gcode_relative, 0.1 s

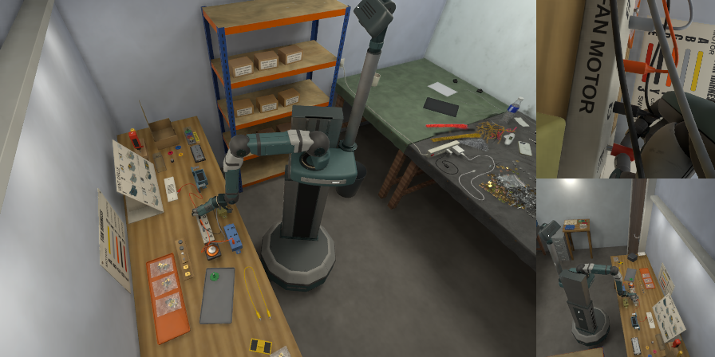R 170 -614 48, -37 -75 -54, 83 -53 17, 0, tips 17 35 107, 19 55 108, 6 45 63. Base. Camera 1029 -130 1311, -66 -6 -75, -9 100 0

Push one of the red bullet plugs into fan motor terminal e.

G91 G1 X0.4 Y1.0 Z1.0 A-0.8 B0.1 C0.2 S0.2
